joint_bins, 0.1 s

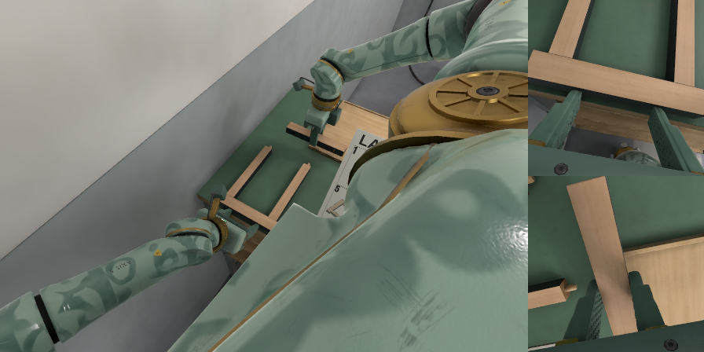R joints 73 91 -106 96 -111 63 -17, 292 -559 62, -1 0 -100, 10 -99 0, 27. L joints 64 -11 -115 75 52 -33 -141, 305 -243 18, 8 -65 -75, -99 -13 0, 70. Torso joints 427. Base. Head -52 54. Camera 84 -58 604, 36 -45 -81, -78 -62 0

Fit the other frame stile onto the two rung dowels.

128 118 130 123 127 131 133 2 128 128 128 128 128 128 128 162 128 128 128 128 128 128
